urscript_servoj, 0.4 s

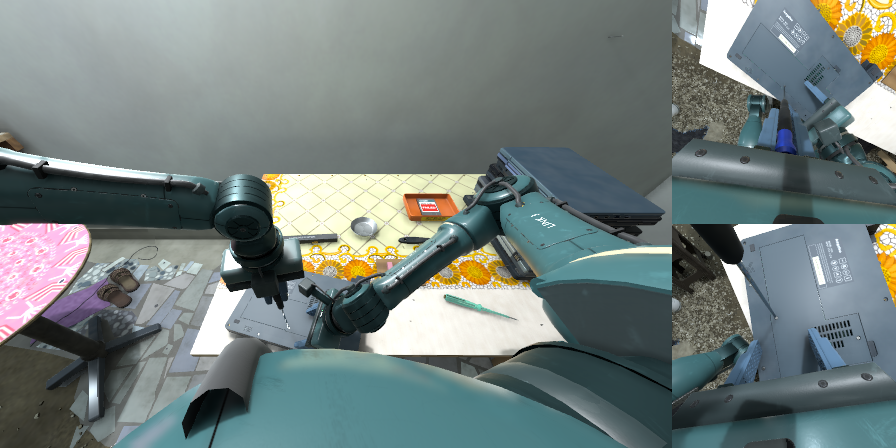R joints 69 39 -118 128 17 -50 62, 316 -34 39, 33 47 -82, 82 -57 1, 66. L joints 105 15 -107 115 97 -72 90, 332 4 190, 1 1 -100, -12 -99 -1, 17. Torso joints 382. Base. Head -20 45. Camera 105 -28 572, 67 -24 -71, -34 -94 0
servoj([1.2118, 0.6735, -2.0561, 2.2369, 0.3036, -0.8714, 1.0847]) # right
rq_move(103) # right
servoj([1.8272, 0.2564, -1.8736, 2.0097, 1.6971, -1.2649, 1.5746]) # left
rq_move(217) # left
set_torso([0.382])
set_base([0.000, 0.000, 0.0000])
set_head([-0.3506, 0.7843])

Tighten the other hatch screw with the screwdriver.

servoj([1.2045, 0.6669, -2.0577, 2.2286, 0.2952, -0.8801, 1.0869]) # right
servoj([1.8766, 0.2319, -1.9209, 1.9953, 1.7400, -1.2072, 2.5199]) # left
rq_move(255) # left
set_base([0.000, 0.000, 0.0001])
